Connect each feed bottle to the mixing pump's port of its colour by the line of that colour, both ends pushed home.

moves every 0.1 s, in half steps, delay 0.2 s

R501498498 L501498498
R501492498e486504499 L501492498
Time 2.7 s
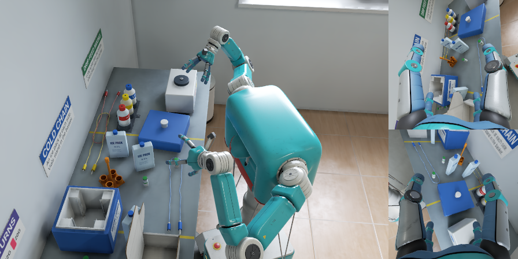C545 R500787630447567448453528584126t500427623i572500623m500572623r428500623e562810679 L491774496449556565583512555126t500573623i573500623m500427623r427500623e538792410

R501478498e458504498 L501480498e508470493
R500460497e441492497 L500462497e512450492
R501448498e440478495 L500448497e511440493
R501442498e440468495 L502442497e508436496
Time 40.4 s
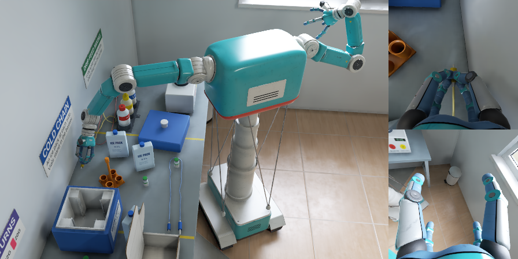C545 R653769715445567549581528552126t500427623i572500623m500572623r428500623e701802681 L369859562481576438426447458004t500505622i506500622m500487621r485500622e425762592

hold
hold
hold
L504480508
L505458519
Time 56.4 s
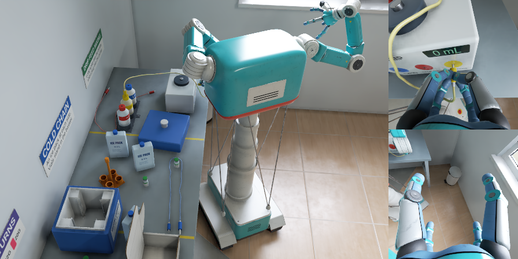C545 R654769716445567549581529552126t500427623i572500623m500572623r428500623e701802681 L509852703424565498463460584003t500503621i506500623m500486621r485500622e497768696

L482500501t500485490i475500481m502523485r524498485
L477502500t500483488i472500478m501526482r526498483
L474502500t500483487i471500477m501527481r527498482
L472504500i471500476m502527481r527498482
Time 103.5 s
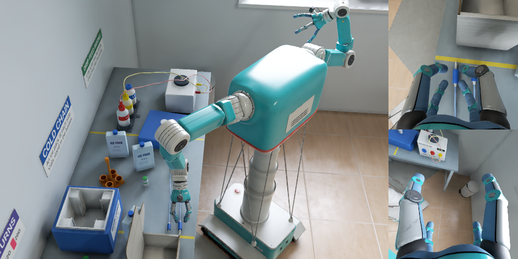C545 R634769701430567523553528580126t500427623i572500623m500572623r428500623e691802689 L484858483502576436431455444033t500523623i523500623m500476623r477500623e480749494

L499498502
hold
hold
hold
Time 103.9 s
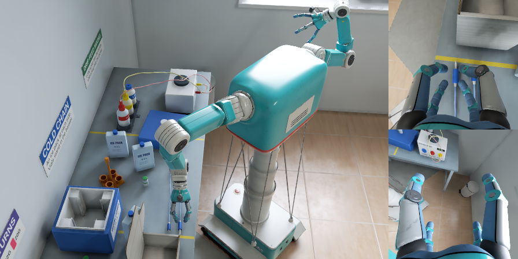C545 R634769701430567523553528580126t500427623i572500623m500572623r428500623e691802689 L484858484502576436431455444033t500523623i523500623m500476623r477500623e480749494

L498508499
L494518498502502501500
L492524497
L492524497500502500500
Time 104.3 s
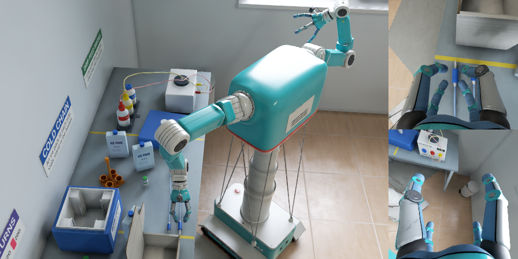C545 R634769701430567523553528580126t500427623i572500623m500572623r428500623e691802689 L484860484502577436431455444033t500523623i523500623m500476623r477500623e479750495

L496522499500502500500
L497518500
L500510500
L501506498
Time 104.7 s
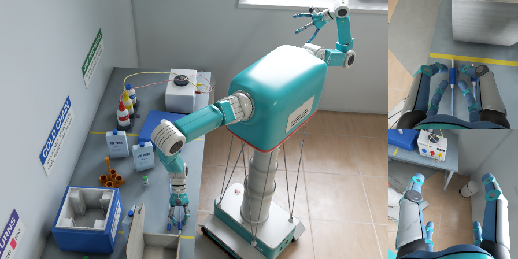C545 R634769701430567523553529580126t500427623i572500623m500572623r428500623e691802689 L483865483501577436430455444033t500523623i523500623m500476623r477500623e475755497

hold
hold
hold
L500502500
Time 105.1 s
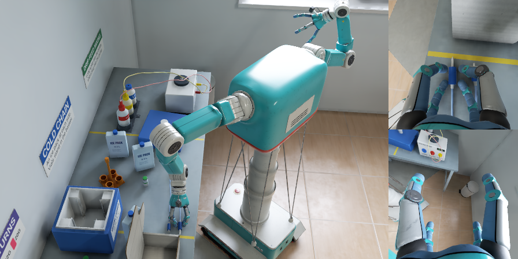C545 R634769701430567523553529580126t500427623i572500623m500572623r428500623e691802689 L483866483501577436430454445032t500523623i523500623m500477623r478500623e475756497

Lr498500501
hold
Lm500498501
L500502500
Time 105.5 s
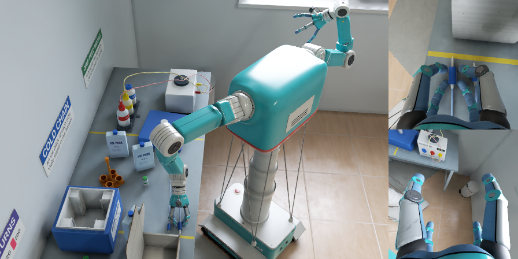C545 R634769701430567523553529580126t500427623i572500623m500572623r428500623e691802689 L483866483501577436430454444031t500523623i523500623m500478623r478500622e475756497

Lr497500501
Lt500496500i497500500m500502501r502500501
L500504500t500495500i496500501m500504501r503500501
Lt500495500r504500501
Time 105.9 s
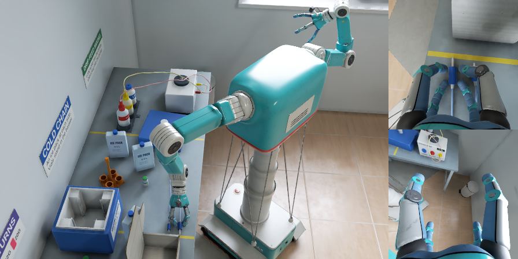C545 R634769701430567523553529580126t500427623i572500623m500572623r428500623e691802689 L483866483501577436430454444031t500523623i523500623m500478623r478500622e475756497

L498504499t500495500i495500500m500504500r504500500
L500506497t500495500i494500499m500499500r498500500
L500508497t500495500i494500500
Lt500495500i495500500
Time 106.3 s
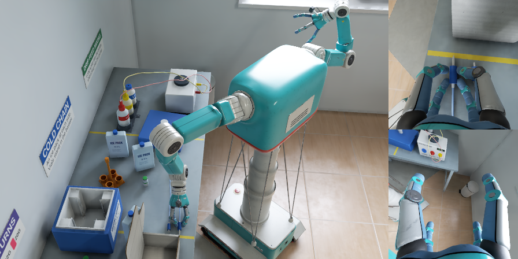C545 R634769701430567523553529580126t500427623i572500623m500572623r428500623e691802689 L483867483501577436430454444020t500516623i518500623m500483623r483500623e474756498

Lt500495500i495500500
Lt500495500i494500500
L500508500t500495500i494500500
Lt500500499i494500499
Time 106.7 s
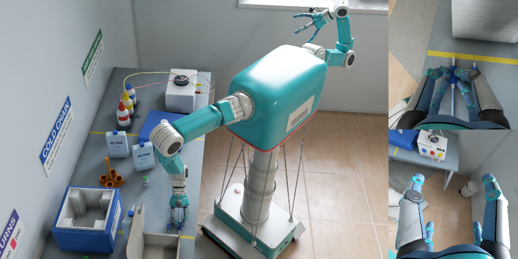C545 R634769701430567523553529580126t500427623i572500623m500572623r428500623e691802689 L483867483501577436431454444015t500511624i512500623m500483622r482500622e474756498

L500506500t500495497i494500496m500503499r502500499
Lt500486491i482500488m500515493r514500493
L500504500t500479487i473500479m500525485r525500486
L500500500t500478485i470500476m500528482r527500483
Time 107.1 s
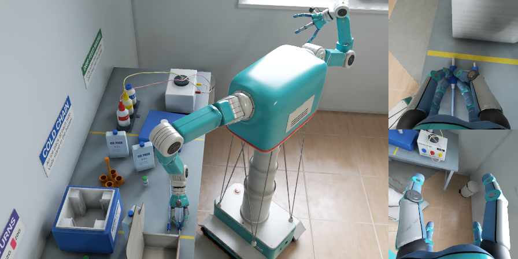C545 R634769701430567523553529580126t500427623i572500623m500572623r428500623e691802689 L483867483501577436431454444013t500509623i510500624m500483622r483500621e474757498

L499492502
L499484502t500481487i473500479r527500482
L499476502t500482487i474500479m500526483r526500483
L500470500t500485490i477500483m500522486r523500486
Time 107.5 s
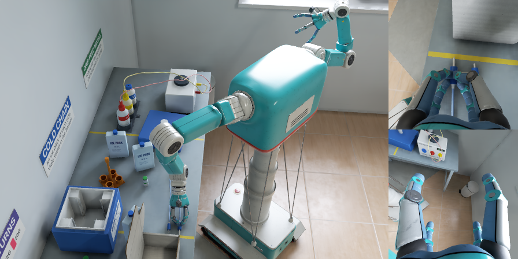C545 R634769701430567523553529580126t500427623i572500623m500572623r428500623e691802689 L483866483501576436430454445006t500505621i506500621m500485621r484500621e475755497

L500472500t500488493i482500488m500517490r518500490
L500478500
L500484500t500488492
L500490500
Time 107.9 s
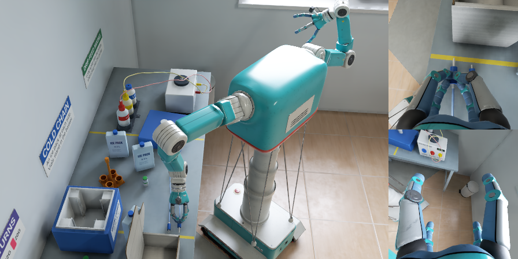C545 R634769701430567523553528580126t500427623i572500623m500572623r428500623e691802689 L483861483501577436430455444007t500505621i506500621m500485621r484500621e479750494

hold
Lm499518490
Lm499518490
Lm499518490
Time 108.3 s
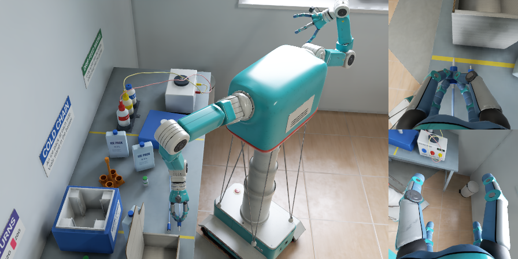C545 R634769701430567523553528580126t500427623i572500623m500572623r428500623e691802689 L483859483501577436430455444007t500505621i506500621m500485621r484500621e480749494

L500496500m499518490
L504484508501498496500m499518490
L510472523504496488500m499518490
L522468546508492483500m499518490
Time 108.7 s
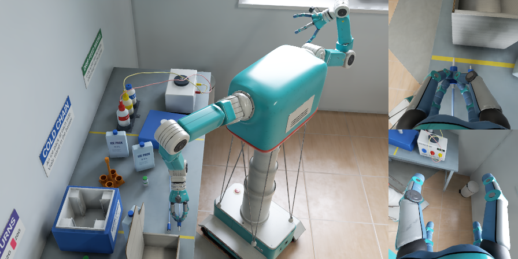C545 R634769701430567523553528580126t500427623i572500623m500572623r428500623e691802689 L483859483501577436430455444007t500505621i506500621m500485622r484500621e480748493

L532472566510490477500m499518490
L539484582510486475500m499518490
L542494592508484473500m499518490
L542498598508484473500m499518490
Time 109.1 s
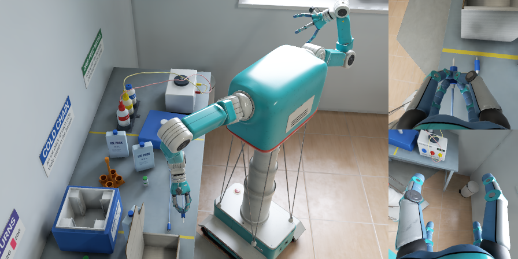C545 R634769701430567523553528580126t500427623i572500623m500572623r428500623e691802689 L488853494516579441429468438007t500505621i506500621m500485622r484500621e481746493

L541496599511482473500m499518490
L541488599508480473500m499518490
L537478598508478473500t500487491i480500486m499519489r520501488
L531468596507476475500t500488492i482500487m499518490r519501489
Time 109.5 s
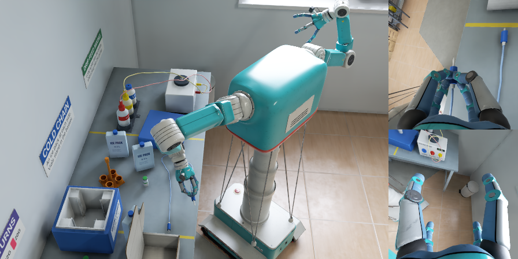C545 R634769701430567523553528580126t500427623i572500623m500572623r428500623e691802689 L499852518541577451434488426007t500505621i506500621m500485622r484500621e473753500

L526458595504474475500t500486490i479500484m499521487r521501487
L522450591503474477500t500488492i482500487m499518490r519501489
L516444589502474478500t500486490i479500485m499521487r521501487
L511440588499474482500t500484489i477500482m499523485r524501485e482494529
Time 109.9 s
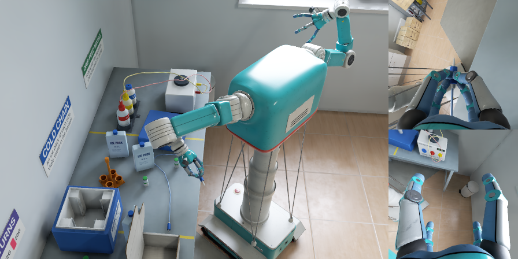C545 R634769701430567523553528580126t500427623i572500623m500572623r428500623e691802689 L505845536559570461445500417007t500505621i506500621m500485622r484500621e467756507

L505436586497474485500t500486491i479500485m499521488r521501487e484490530
L500432587496472489500t500488492i481500487m499519490r519501489
L497432584493472492500t500487491i480500486m499519489r520501488
L492432581492474497500t500485489i478500483m499522486r523501486
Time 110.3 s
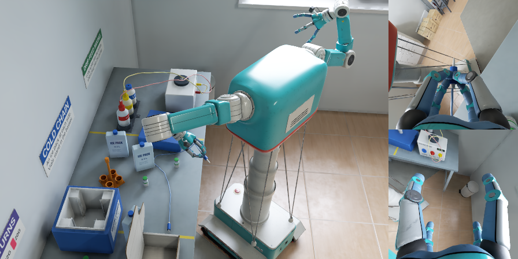C545 R634769701430567523553528580126t500427623i572500623m500572623r428500623e691802689 L507832556574562473462505408007t500505621i506500621m500485622r484500621e464754513

L488434582492474501500t500487491i480500486m499520488r521501488
L483434586491472505500t500488492i482500487m499518489r519501489
L478438585488474508500m499518489r519501489
L474440584487474513500m499518489r519501489
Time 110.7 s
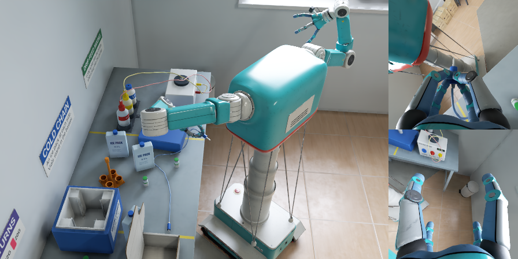C545 R634769701430567523553528580126t500427623i572500623m500572623r428500623e691802689 L505816576578561486484499401007t500505621i506500621m500485622r484500621e462751518

L473442586488474518500m499518489r519501489e489472545
L470444586488474521500m499518489r519501489
L468450585488476524500m498518489r519501489
L466458581490478528500m498518489r519501489
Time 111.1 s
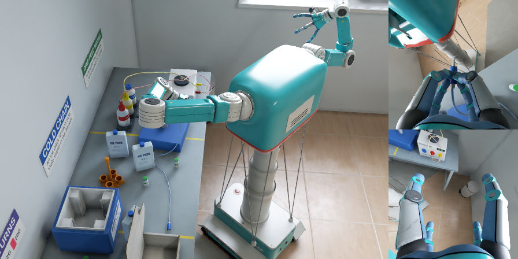C545 R634769701430567523553528580126t500427623i572500623m500572623r428500623e691802689 L499804595571570495504489401007t500505621i506500621m500485622r484500621e460746528

L466462578492478529500m498518490r519501489
L467468573492480529500m498518490r519501489e501466557
L468474572494480531500m498518489r519501489
L467478571495482535500m498518489r519501489
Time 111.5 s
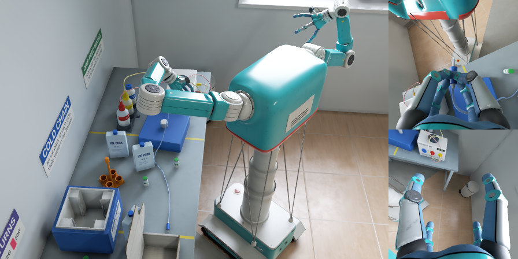C545 R634769701430567523553528580126t500427623i572500623m500572623r428500623e691802689 L492797610558581500521485403007t500505621i506500621m500485622r484500621e459740540

L466482568497484533500m498518489r519501489
L465486564497484533500m498518489r519501489
L463488563498484534500m498518490r519501489
L463492560500486536500m498518490r519501489e516470556
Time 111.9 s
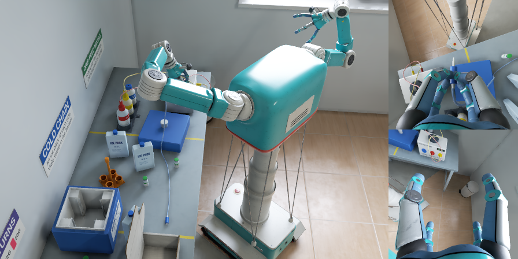C545 R634769701430567523553528580126t500427623i572500623m500572623r428500623e691802689 L484793626537593503536489407007t500505621i506500621m500485622r484500621e460734553

L461494558500486536500m498518490r519501489
L458496556501488537500m498518489r519501489
L456500555501490537500m498518489r519501489
L453504552504490537500m498518489r519501489
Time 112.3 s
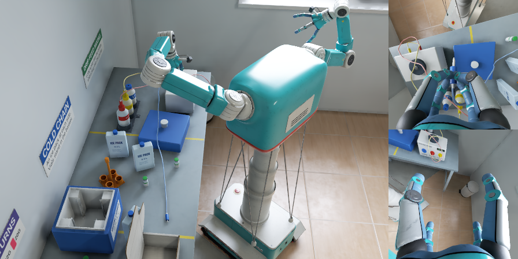C545 R634769701430567523553529580126t500427623i572500623m500572623r428500623e691802689 L475792639511599505548499412007t500505621i506500621m500485622r484500621e464729565

L452506551504490537500m498518490r519501489
L447508550504492537500m498518490r519501489e523492549
L443510549504492537500m498518490r519502489
L438512545506494538500m498518489r519502489
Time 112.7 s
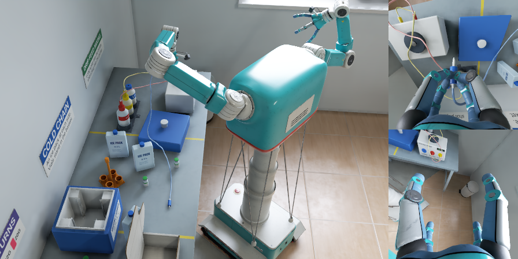C545 R634769701430567523553528580126t500427623i572500623m500572623r428500623e691802689 L464793650483598507552515416007t500505621i506500621m500485622r484500621e468727577

L434516542506494538500m498518489r519502489
L428520540507496536500t500486491i479500485m498521488r522502487
L423524539507496536500t500484489i477500482m498523485r524502485e512524543
L416530538507498533500t500483487i474500479m498526483r527502482e510532542
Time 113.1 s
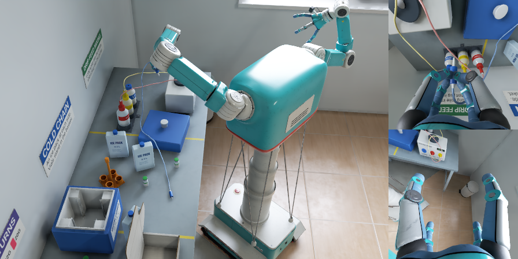C545 R634769701430567523553528580126t500427623i572500623m500572623r428500623e691802689 L450795660457590510550532419007t500505621i506500621m500485622r484500621e471730586

L411534534505498529500m498526483r527502482e507544539
L408542529503498518500m498525483r526502482e501560537
L413546525502500507500m498525483r526502482
L428554520m498525483r526502482
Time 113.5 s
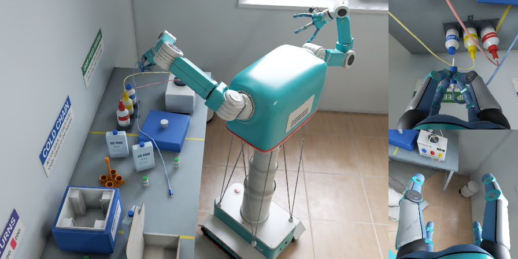C545 R634769701430567523553528580126t500427623i572500623m500572623r428500623e691802689 L431802669438577512542546422006t500504621i506500621m500485622r484500621e473740595

L446558513m498525483r526502482
L464554507m498525483r526502482
L479544504t500488492i481500487m498518489r519502489
L492530501t500489493i482500488m498517490r518502490
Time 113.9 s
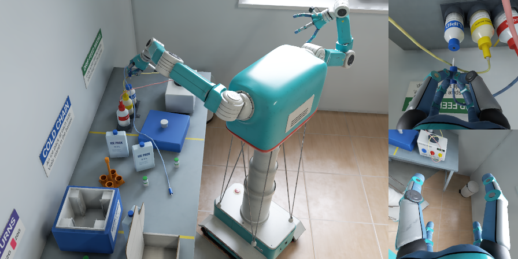C545 R634769701430567523553528580126t500427623i572500623m500572623r428500623e691802689 L416814673437577512541546422006t500504621i506500621m500485622r484500621e473755601

L500518500m498518490r518502489
L501508498m498518490r519502489
Lt500488492m498518490r519502489
Lm497518490r519502489
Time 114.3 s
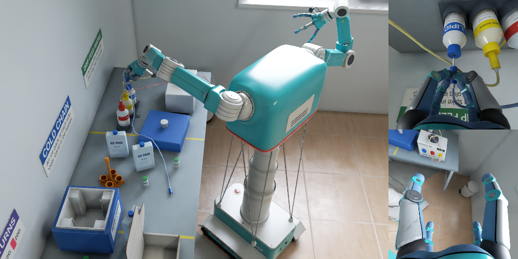C545 R634769701430567523553528580126t500427623i572500623m500572623r428500623e691802689 L414820673437577513541547422007t500505621i506500621m500485622r484500621e474759602

Lm497518490r519502489
Lm497518490r519502489
Lm497518490r519502489
Lm497518490r519502489
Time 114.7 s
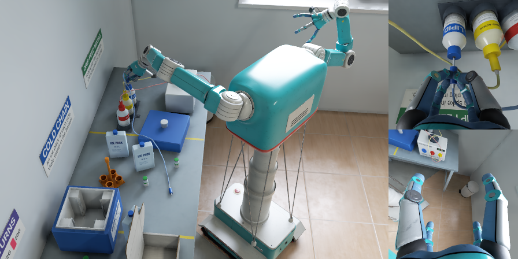C545 R634769701430567523553529580126t500427623i572500623m500572623r428500623e691802689 L414820673437577513541547422007t500505621i506500621m500485622r484500621e474759602

Lm497518490r519502489
Lm497518490r519502489
Lm497518490r519502489
L503496500m497518490r519502489
